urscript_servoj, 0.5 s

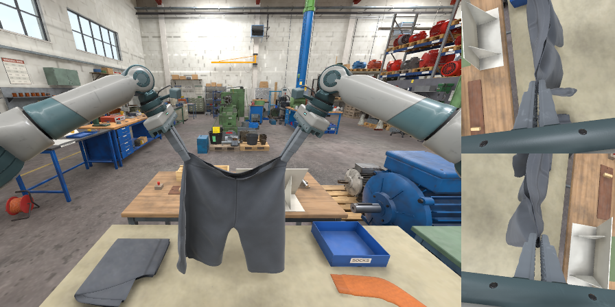R joints 111 35 -83 73 111 -89 -48, 721 -183 545, 20 38 -90, 98 -2 21, 9. L joints 111 32 -81 73 109 -89 -46, 724 150 546, 20 -38 -90, -98 0 -21, 4. Torso joints 788. Base. Head 0 19. Camera 151 0 755, 94 0 -33, 0 -100 0
servoj([1.9453, 0.6164, -1.4425, 1.2791, 1.9304, -1.5602, -0.8356]) # right
rq_move(237) # right
servoj([1.9309, 0.5608, -1.4174, 1.2678, 1.9108, -1.5556, -0.8080]) # left
rq_move(247) # left
set_torso([0.788])
set_base([0.000, 0.000, 0.0000])
set_head([-0.0009, 0.3305])

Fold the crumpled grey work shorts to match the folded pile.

servoj([1.9254, 0.6337, -1.4756, 1.2798, 1.7263, -1.3417, -0.9391]) # right
rq_move(241) # right
servoj([1.9200, 0.5285, -1.4707, 1.2687, 1.6953, -1.3246, -0.8582]) # left
rq_move(242) # left
set_torso([0.789])
set_base([0.000, 0.000, -0.0003])
